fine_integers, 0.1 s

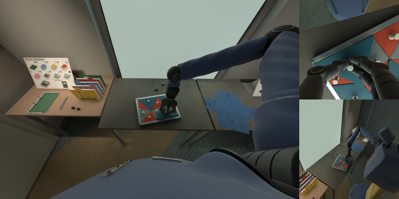R 521 -193 67, 0 0 -100, 43 90 0, 2, tips 0 -12 177, 15 9 177, -15 16 178. Base. Camera 130 -15 768, 60 -6 -80, -11 -99 0
52072,-19285,6702,-6854,-30653,-71,203,0,-1228,17660,1517,894,17721,-1517,1557,17838,0,0,0

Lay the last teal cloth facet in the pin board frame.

52198,-19343,6473,-6883,-30789,-385,12,0,-952,17529,1517,949,17715,-1517,1157,17733,-6,-12,-2
